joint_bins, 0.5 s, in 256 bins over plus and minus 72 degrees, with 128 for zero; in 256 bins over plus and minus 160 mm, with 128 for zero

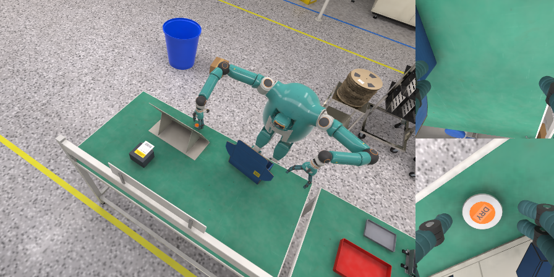R joints 88 92 -91 89 102 -65 -55, 476 -490 31, 7 0 -100, 35 94 2, 70, tips 0 -44 145, 12 43 147, -12 43 146. L joints 55 94 -29 125 92 -73 -42, 441 300 151, 33 -17 -93, 6 98 -16, 119, tips 0 69 145, 12 -67 147, -12 -68 147. Torso joints 456. Base. Camera 1404 208 1464, -50 -31 -81, -64 76 10

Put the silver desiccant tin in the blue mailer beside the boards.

125 126 128 127 127 131 128 143 128 128 128 128 128 128 128 128 128 128 128 128 128 128 128 128 243 128 128 128 128 128 128 128 128 128 128 128 128 128
